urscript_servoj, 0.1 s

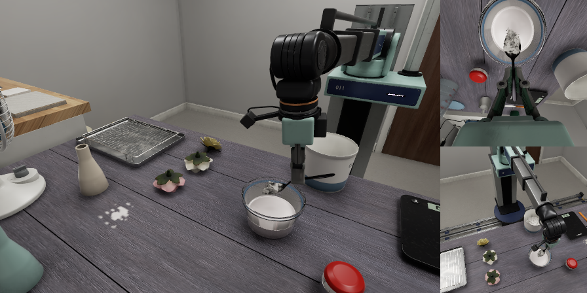R joints 4 94 213 181 7 -96 72, 893 -25 148, -3 13 -99, -97 -26 0, 6. Torso joints 624. Camera 1318 62 442, -74 -47 -49, -54 84 -1
servoj([0.0645, 1.6404, 0.213, 0.181, 0.1292, -1.6828, 1.2579])
rq_move(240)
set_torso([0.624])

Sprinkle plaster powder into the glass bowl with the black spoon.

servoj([0.1193, 1.6289, 0.222, 0.190, 0.3052, -1.7478, 1.2273])
rq_move(255)
